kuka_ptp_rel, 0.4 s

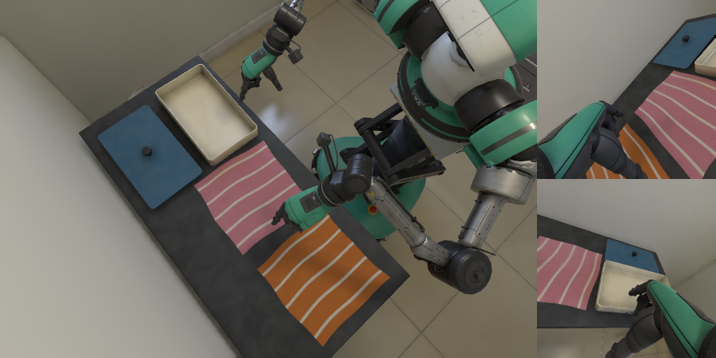R joints 60 72 -40 127 64 -78 60, 489 -231 139, -3 19 -98, 99 -12 -6, 72, tips 15 -12 123, 15 106 124, 6 44 75, -10 40 66, -21 39 60. L joints 74 41 -47 114 47 -98 51, 549 141 171, 0 0 -100, -100 0 0, 72, tips 15 12 123, 15 -106 124, 6 -44 74, -10 -40 66, -21 -39 59. Torso joints 188. Base. Camera 693 285 936, -14 -31 -94, -92 40 1

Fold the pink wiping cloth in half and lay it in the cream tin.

R: PTP_REL {A1 11.12, A2 -17.21, A3 -13.75, A4 -5.41, A5 -10.04, A6 -8.02, A7 3.38}
R: GRIP(71.5)
L: PTP_REL {A1 -0.08, A2 -0.01, A3 -0.06, A4 0.05, A5 -0.07, A6 0.02, A7 0.06}
L: GRIP(71.5)
